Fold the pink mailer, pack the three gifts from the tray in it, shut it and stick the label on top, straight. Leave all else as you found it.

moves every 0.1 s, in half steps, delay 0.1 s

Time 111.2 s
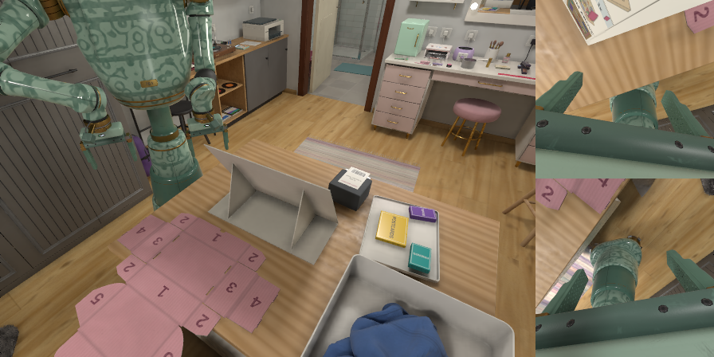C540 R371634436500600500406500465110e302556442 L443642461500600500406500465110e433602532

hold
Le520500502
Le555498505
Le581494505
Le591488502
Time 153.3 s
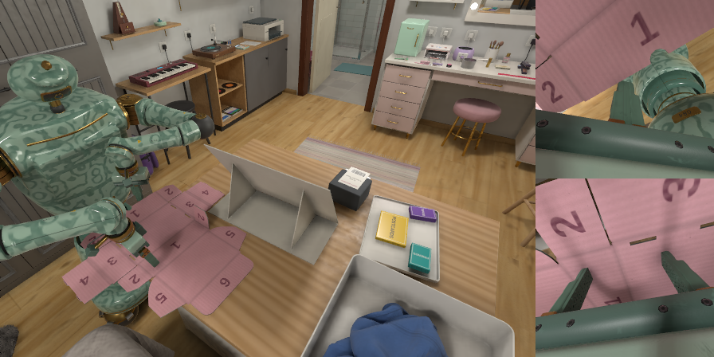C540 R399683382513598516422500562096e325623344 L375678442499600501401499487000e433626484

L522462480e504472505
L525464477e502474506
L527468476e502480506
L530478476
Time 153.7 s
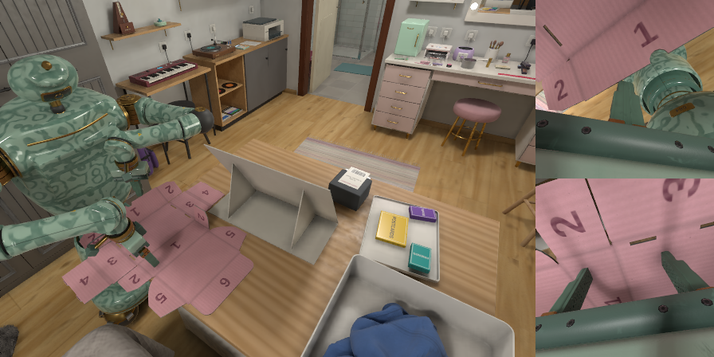C540 R399683382513598516422500562096e325623344 L379671439499600501401499487000e434621485

L533490474
L539498469
L547508463
L550512460
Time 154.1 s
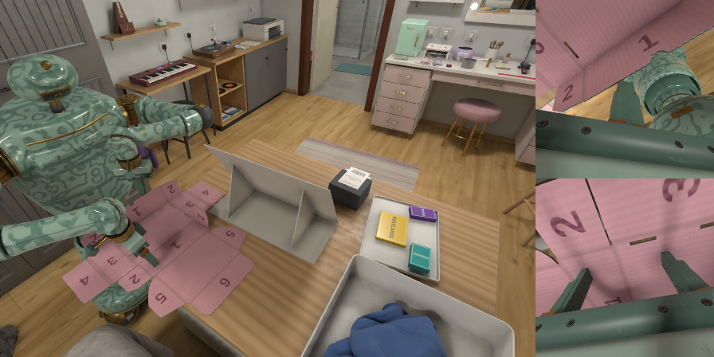C540 R399683382513598516422500562096e325623344 L385668434499600500401499488000e434621487

L548514464
L540516470e499526498
L536522474
L528524480
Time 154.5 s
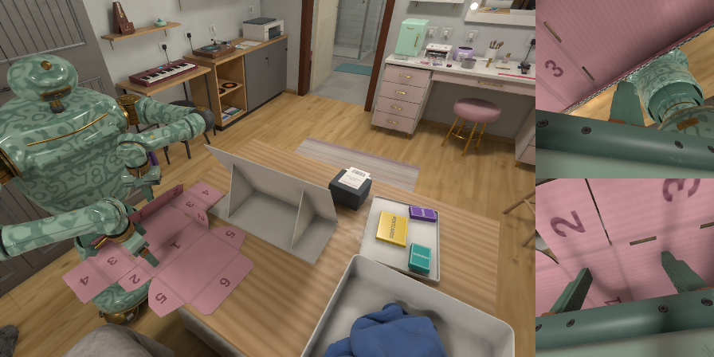C540 R399683382513598516422500562096e325623344 L393670428499600500401499488000e434625486

L520524484
L514520489
L508512494500498500500
L498488507500486500500
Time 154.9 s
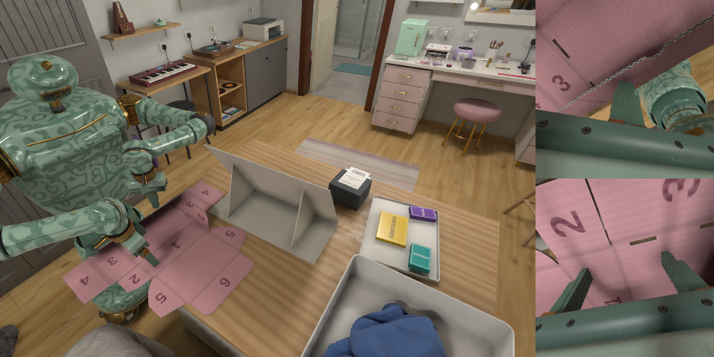C540 R399683382513598516422500562096e325623344 L397673425500600500401500487000e434628486

L488462523502472499500
L483440542502464499500
L482434561500462500500
L491450579500462500500e511446565
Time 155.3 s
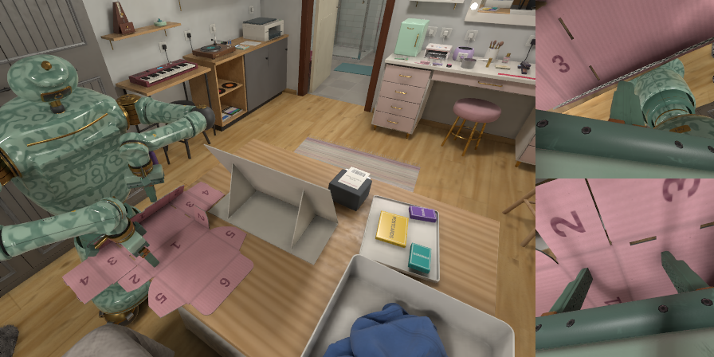C540 R399683382513598516422500562096e325623344 L394665431500600500405500468000e435615491

L501476594502464499500
L501502597502464499500
L497522592501462502500
L497554564501462502500
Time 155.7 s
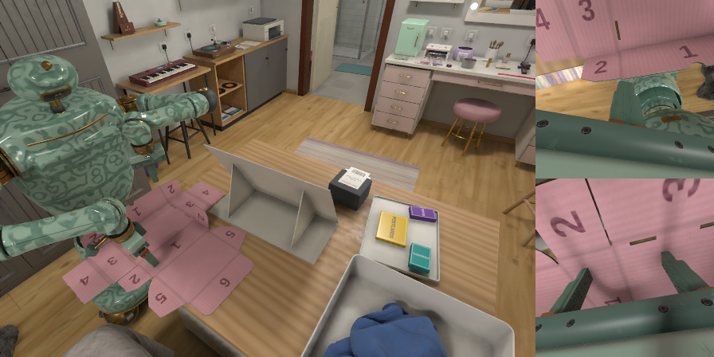C540 R399683382513598516422500562096e325623344 L393661450501600499417500445000e437611509

L501582533503464500500e506554526
L502592512503464500500
L510580502500466500500
L539548492500478500500
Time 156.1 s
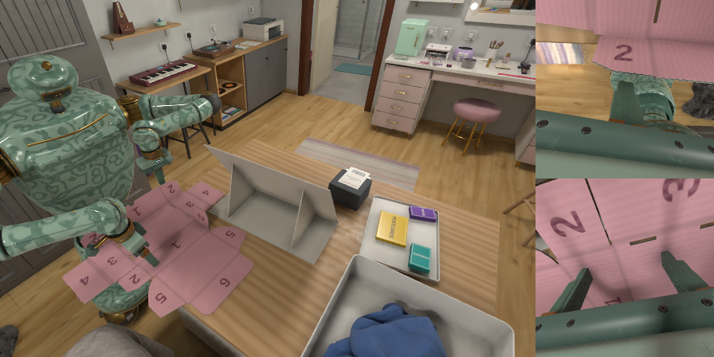C540 R399683382513598516422500562096e325623344 L393677456500600500434500425000e438623513

L567518482
L572502475
L563500470
L553500455
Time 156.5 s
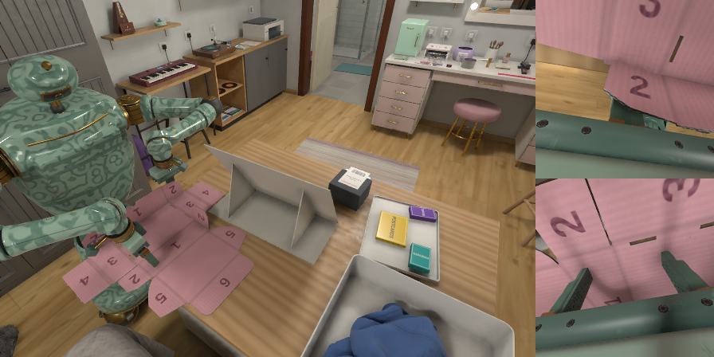C540 R399683382513598516422500562096e325623344 L405681453500600500439500421000e438625517

L542500441
L521500427e500510436
L500500420
L481502428
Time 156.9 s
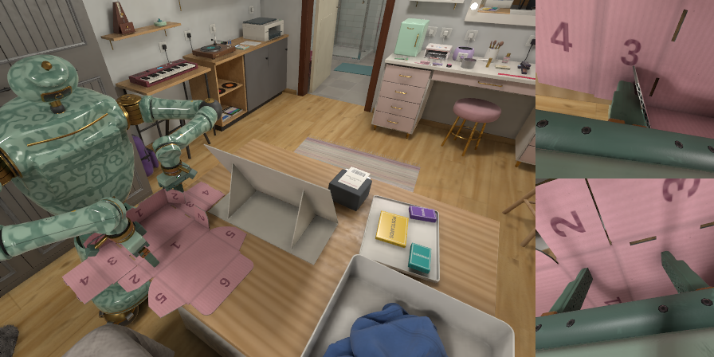C540 R399683382513598516422500562096e325623344 L412681440500600500439500421000e438626505

L471500444
L460500460
L453500471
L453502483
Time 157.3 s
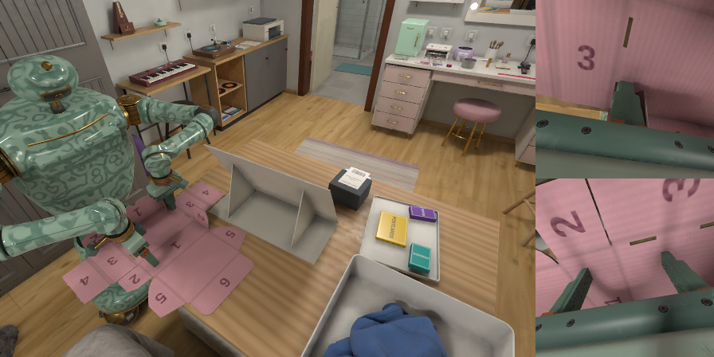C540 R399683382513598516422500562096e325623344 L405681429500600500439500421000e436625493

L458500493
L464500500
L477500503
L507500499
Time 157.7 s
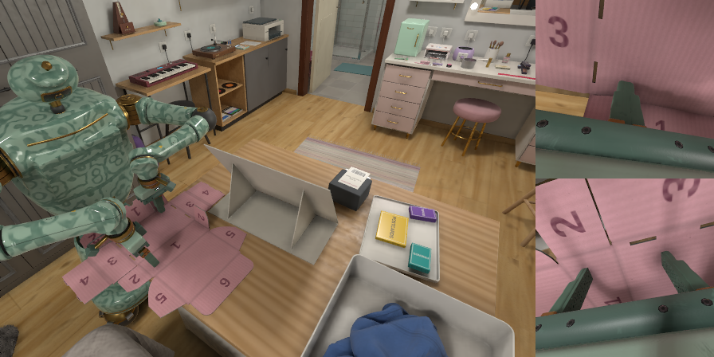C540 R399683382513598516422500562096e325623344 L397681428500600500439500421000e435624489

L536498494
L543498483
L535498470500500500540
L528498452500500500540e491510469
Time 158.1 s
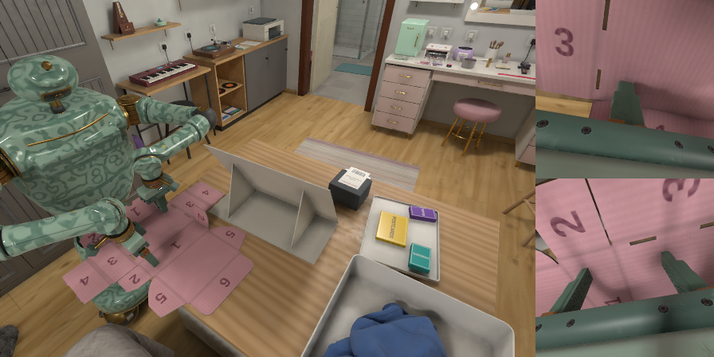C540 R399683382513598516422500562096e325623344 L403681426500600500439500421000e435624489

L526498443500500500540
L515502458500500500540
L504506479499500498540
L498510494499500498527
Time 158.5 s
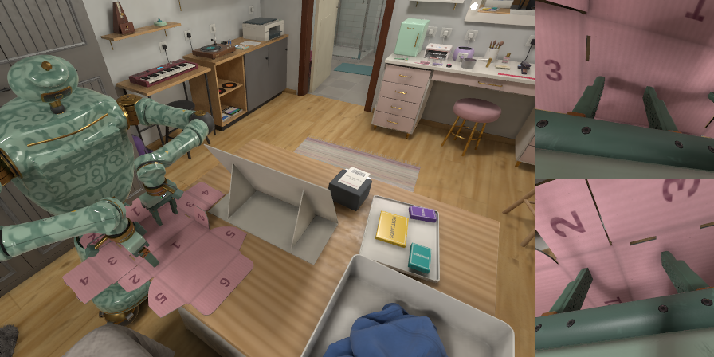C540 R399683382513598516422500562096e325623344 L407681417500600500439500421079e433626484

L499512498
L502514499
L502516499
L502518499
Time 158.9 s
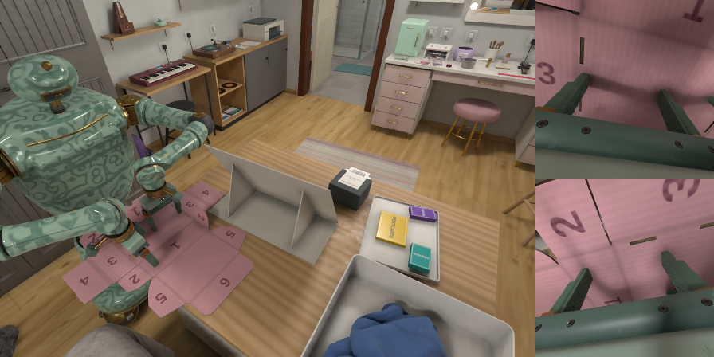C540 R399683382513598516422500562096e325623344 L406683417501600500439500421095e433627483

L500520500
L501522502
hold
R498522501
hold
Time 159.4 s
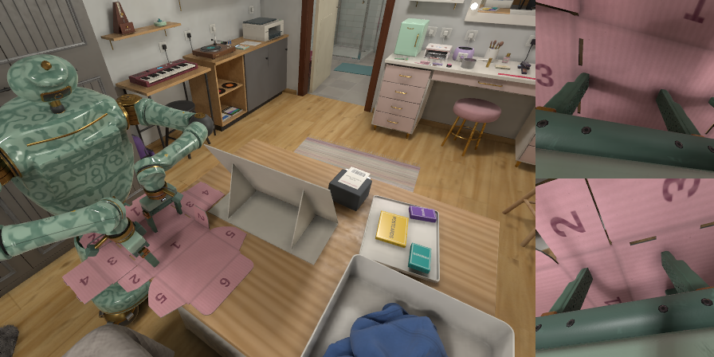C540 R399683382513598516422500562096e325623344 L406683417501600499439500421094e433628484

hold
L500524500
L500526500
L500528500
hold
L501530502
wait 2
R496482495498498504500
R489458493496498508460
R487424490496498508460
